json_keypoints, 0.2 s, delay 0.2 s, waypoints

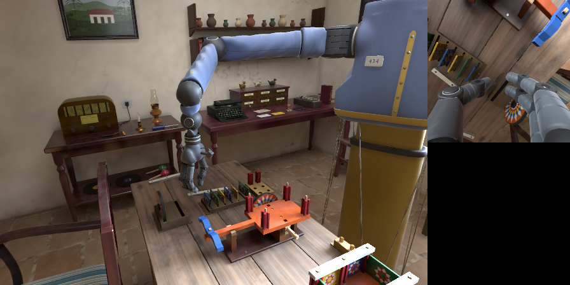R 784 -460 178, 0 1 -100, 98 18 0, 28, tips 0 -26 177, 15 24 178, -15 24 178. Base. Camera 1353 223 676, -66 -67 -34, -70 71 -4
{"arm": {"points": [783.8, -460.9, 298.0, 760.5, -464.6, 177.9, 807.6, -455.9, 178.1], "thumb": [0.0, -26.0, 176.6], "index": [15.2, 24.3, 178.3], "middle": [-15.2, 24.4, 178.1]}, "base": [0.0, 0.0, 0.000]}

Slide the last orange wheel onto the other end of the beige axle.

{"arm": {"points": [837.4, -524.3, 295.2, 814.2, -521.7, 175.1, 861.4, -527.8, 175.3], "thumb": [0.0, -26.3, 176.5], "index": [15.2, 23.9, 178.2], "middle": [-15.2, 24.0, 178.0]}, "base": [0.0, 0.0, -0.001]}
